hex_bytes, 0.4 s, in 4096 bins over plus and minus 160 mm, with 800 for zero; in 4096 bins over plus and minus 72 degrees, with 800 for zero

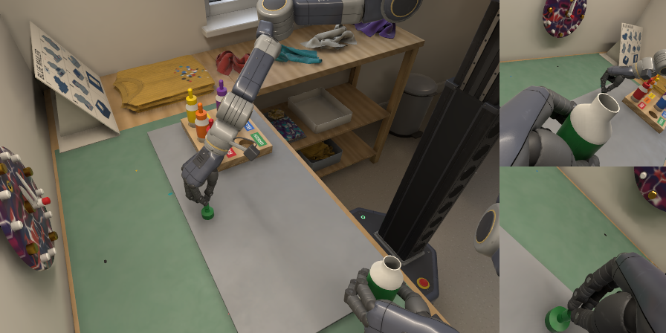R -121 654 534, 1 100 -1, -80 0 -60, 0, tips 15 44 124, 24 52 125, 6 52 125, -10 40 65, -21 39 59. L 185 491 236, 3 50 87, 100 0 -3, 19, tips 15 -28 124, 23 -60 125, 6 -64 125, -10 -43 56, -22 -41 51. Base. Camera 731, -1 71 70, 100 1 0

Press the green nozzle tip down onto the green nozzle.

8007FF8B98047F5800FFF8017F67F97FF7FE7F77F880D7FA80180B7E57FC80D7EA80780A801800800800F49800800800800800800800800800800800800800800800800800800
